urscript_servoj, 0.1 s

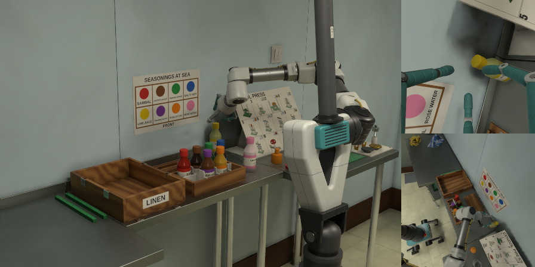R joints 121 40 -109 97 -132 75 86, 793 -245 1015, 79 -32 -52, -49 19 -85, 54, tips 0 -34 200, 29 17 199, -28 17 199. Torso joints 246. Base. Camera -880 1228 1555, 74 -61 -27, -64 -77 1
servoj([2.1146, 0.7064, -1.8951, 1.6959, -2.3050, 1.3079, 1.4975])
rq_move(177)
set_thumb([0.000, -0.034, 0.200])
set_index([0.029, 0.017, 0.199])
set_middle([-0.028, 0.017, 0.199])
set_torso([0.246])
set_base([0.000, 0.000, 0.0000])

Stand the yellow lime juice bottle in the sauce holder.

servoj([2.0663, 0.6150, -1.8909, 1.4996, -2.3241, 1.3546, 1.5319])
set_thumb([0.000, -0.034, 0.199])
set_index([0.028, 0.017, 0.199])
set_middle([-0.029, 0.017, 0.199])
